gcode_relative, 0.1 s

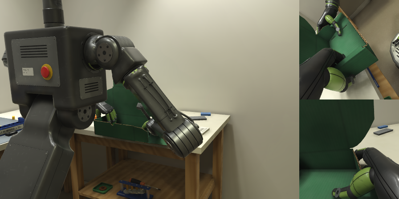R 422 -91 817, 26 76 -59, 96 -16 22, 79, tips 26 1 125, 24 96 125, 6 94 125, -10 41 65, -21 39 58. L 391 116 821, 7 1 -100, 1 100 1, 10, tips 16 -41 122, 21 -66 124, 4 -66 124, -12 -69 121, -27 -78 109. Base. Camera -601 -675 1184, 87 47 -18, 47 -88 -3

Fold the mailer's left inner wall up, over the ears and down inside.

T1 G91 G1 X0.0 Y0.0 Z0.0 A0.0 B0.0 C0.0 S80.1
T2 G91 G1 X0.0 Y0.0 Z0.0 A0.0 B0.0 C0.0 S0.1
T2 M100 (middle) 0.0 2.0 -0.3
